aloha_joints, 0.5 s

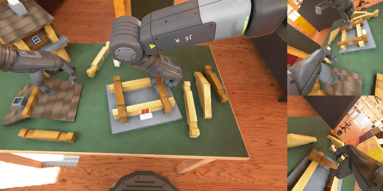R joints 122 6 -111 98 -83 105 -20, 459 -54 85, 0 -1 -100, 27 -96 1, 35, tips 15 22 124, 24 72 125, 6 72 125, -10 41 60, -22 40 54. L joints 130 80 -111 126 98 -57 1, 419 258 119, 0 0 -100, -70 71 0, 48, tips 15 -16 124, 24 -78 125, 7 -78 125, -9 -40 66, -21 -39 59. Torso joints 172. Base. Camera 161 4 459, 55 1 -83, 2 -100 0
[2.266, 1.397, -1.933, 2.206, 1.719, -0.992, 0.012, 0.50, 0.015, -0.016, 0.124, 0.024, -0.078, 0.125, 0.007, -0.078, 0.125, -0.009, -0.040, 0.066, -0.021, -0.039, 0.059, 2.131, 0.113, -1.934, 1.718, -1.450, 1.834, -0.357, 0.36, 0.015, 0.022, 0.124, 0.024, 0.072, 0.125, 0.006, 0.072, 0.125, -0.010, 0.041, 0.060, -0.022, 0.040, 0.054, 0.172, 0.000, 0.000, 0.000]

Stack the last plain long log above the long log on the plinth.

[2.269, 1.397, -1.931, 2.206, 1.722, -0.995, 0.011, 0.50, 0.015, -0.016, 0.124, 0.024, -0.078, 0.125, 0.007, -0.078, 0.125, -0.009, -0.040, 0.065, -0.021, -0.039, 0.059, 2.276, 0.288, -2.108, 1.965, -1.301, 1.714, -0.143, 0.37, 0.016, 0.021, 0.124, 0.024, 0.072, 0.125, 0.006, 0.072, 0.125, -0.010, 0.041, 0.065, -0.022, 0.040, 0.058, 0.171, 0.000, 0.000, 0.000]
